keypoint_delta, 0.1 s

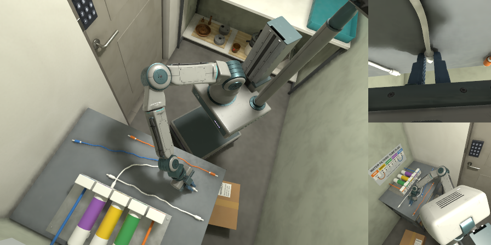R 133 987 50, 54 75 -38, 57 2 82, 13. Base. Camera 1004, 9 93 36, 100 -10 0

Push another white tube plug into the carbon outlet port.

R497493501506501509493500488 B500500500
